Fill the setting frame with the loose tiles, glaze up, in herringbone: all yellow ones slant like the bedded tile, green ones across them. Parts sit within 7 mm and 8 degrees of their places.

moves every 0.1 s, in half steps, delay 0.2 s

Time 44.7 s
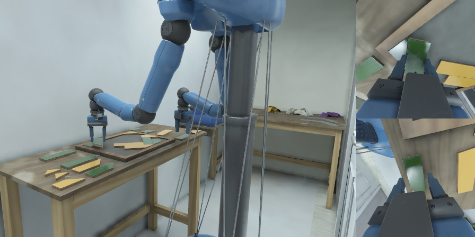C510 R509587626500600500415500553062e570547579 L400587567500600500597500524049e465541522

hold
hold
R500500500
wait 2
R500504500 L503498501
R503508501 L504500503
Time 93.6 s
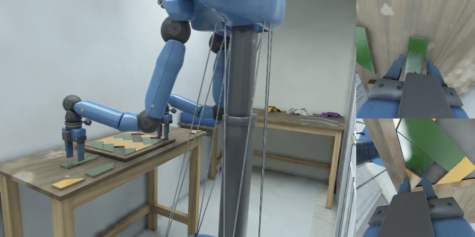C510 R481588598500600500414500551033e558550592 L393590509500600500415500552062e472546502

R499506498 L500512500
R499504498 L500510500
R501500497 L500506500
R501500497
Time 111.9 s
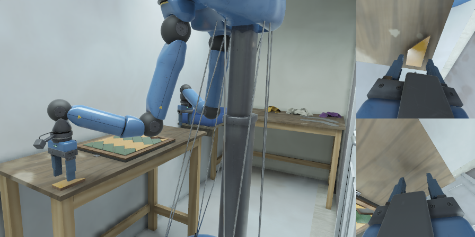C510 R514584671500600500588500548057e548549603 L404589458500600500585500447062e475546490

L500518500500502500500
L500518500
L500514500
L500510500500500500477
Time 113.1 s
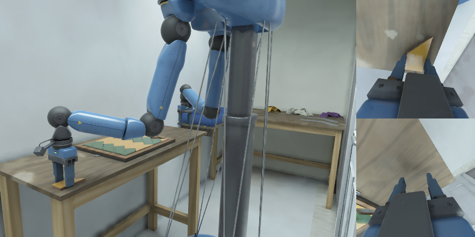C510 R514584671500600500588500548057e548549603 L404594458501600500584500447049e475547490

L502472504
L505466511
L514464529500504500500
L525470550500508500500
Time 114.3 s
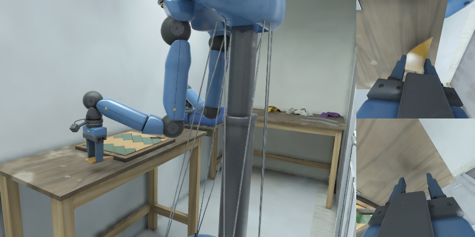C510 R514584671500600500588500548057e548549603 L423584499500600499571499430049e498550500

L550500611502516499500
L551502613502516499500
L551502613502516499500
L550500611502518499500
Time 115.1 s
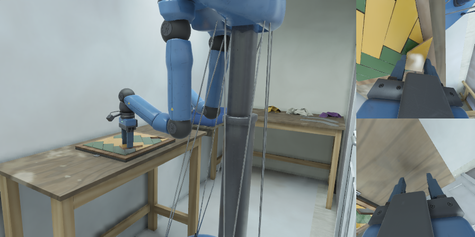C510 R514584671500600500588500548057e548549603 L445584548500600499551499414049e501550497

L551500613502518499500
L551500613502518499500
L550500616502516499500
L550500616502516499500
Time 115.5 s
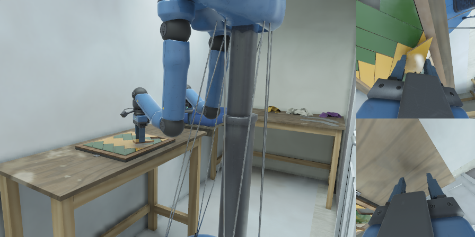C510 R514584671500600500588500548057e548549603 L455584569500600499541499409049e495550503

L549502610502516499500
L546506602502516499500
L537508584502512499500
L527508565502508499500
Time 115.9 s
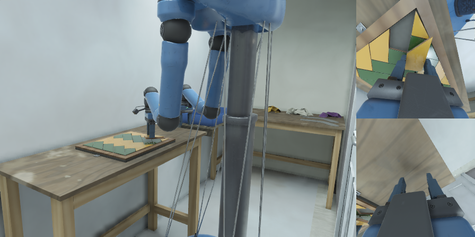C510 R514584671500600500588500548057e548549603 L467585595500600499528499404049e490547522

L515508539502506499500
L507506519
hold
hold
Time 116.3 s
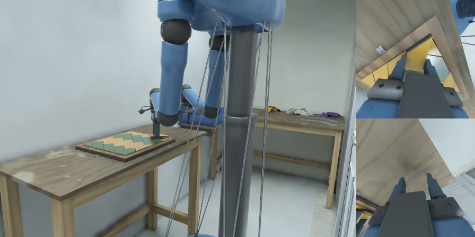C510 R514584671500600500588500548057e548549603 L471587605500600500524500403049e490545529

hold
hold
L499502503
L498504501
L500506500
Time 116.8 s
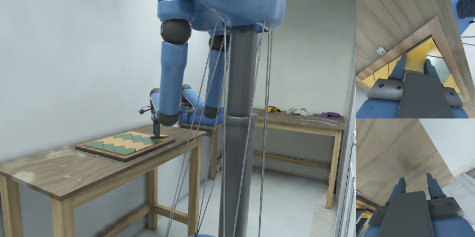C510 R514584671500600500588500548057e548549603 L471587605500600500524500403049e490545529

L502508499
L502508499
L500508500
L500506500
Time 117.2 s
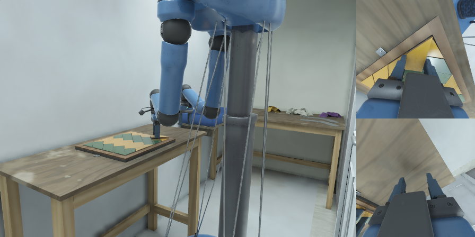C510 R514584671500600500588500548057e548549603 L471589605500600500524500403049e490545529

hold
L500500500
hold
hold
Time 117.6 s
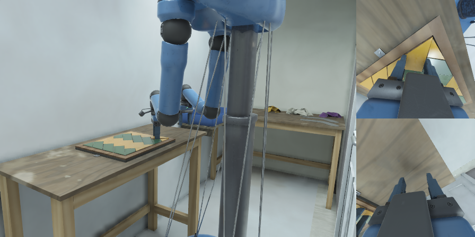C510 R514584671500600500588500548057e548549603 L471590605500600500524500403049e490545529

L500498500500500500510
L500498500500500500508
hold
L500500500
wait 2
L500498500
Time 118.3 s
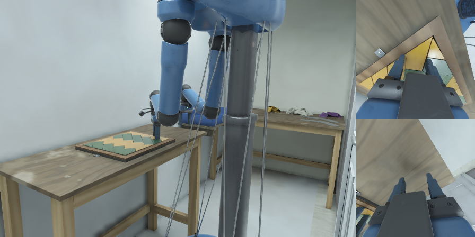C510 R514584671500600500588500548057e548549603 L471590605500600500524500403057e490545529

L500494500
L499490498500498500500
L494484487500490500500
L485480474500480500500
L473480453500464500500
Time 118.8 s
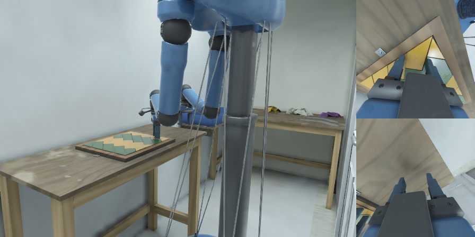C510 R514584671500600500588500548057e548549603 L471589605500600500524500403057e490545529

L460482433500448500500
L451488415500436500500
L444494405500426500500
L442498399499422498500
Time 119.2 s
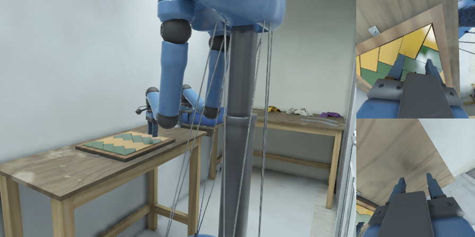C510 R514584671500600500588500548057e548549603 L465585596500600500549500413057e490547522

L442500399497422499500
L442500399498422501500
L440500400498422501500
L440502400498420501500
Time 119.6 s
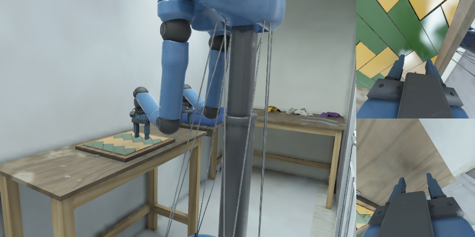C510 R514584671500600500588500548057e548549603 L451584571501600501592499461057e493550506

L442502399498420501500
L442500399498422501500
L439500398498422501500
L439500398498422501500
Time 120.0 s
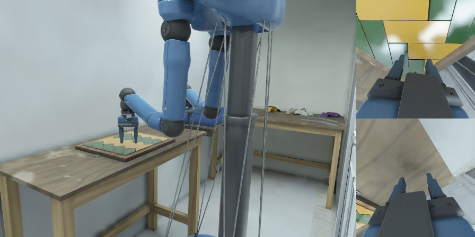C510 R514584671500600500588500548057e548549603 L440584552501600501599499513057e496550501

L440500400498422501500
L439500398498420501500
L439500398498420501500
L441500402498424501500
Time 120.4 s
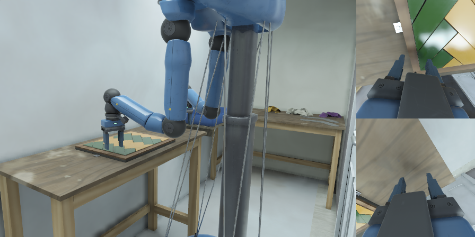C510 R514584671500600500588500548057e548549603 L427584530500600501575499567057e497550500

L444500409498430501500
L454500425497442499500
L466500443497456499500
L479500466498474501500
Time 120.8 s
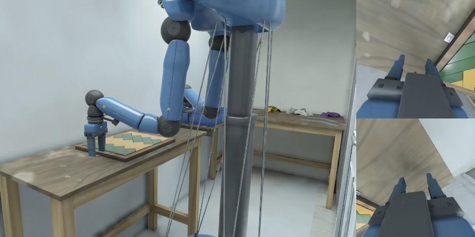C510 R514584671500600500588500548057e548549603 L414584509500600501526499597057e490550501

L490500485498488501500
L496500495
hold
hold
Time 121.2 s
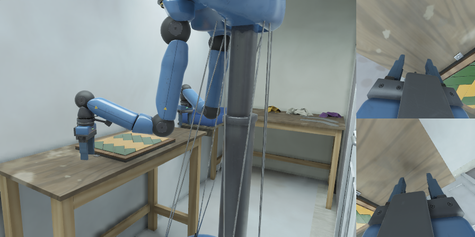C510 R514584671500600500588500548057e548549603 L409584500500600501503499600057e486549500

hold
hold
hold
hold
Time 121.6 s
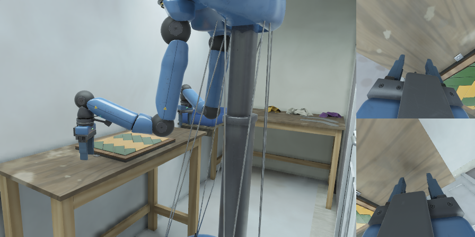C510 R514584671500600500588500548057e548549603 L409584500500600500503500600057e485549500

hold
hold
hold
hold
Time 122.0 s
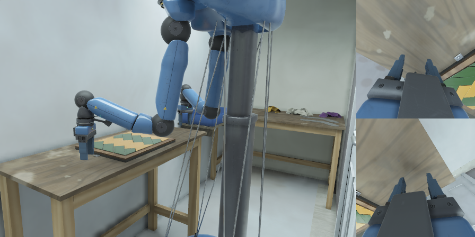C510 R514584671500600500588500548057e548549603 L409584500500600500503500600057e485549500

done
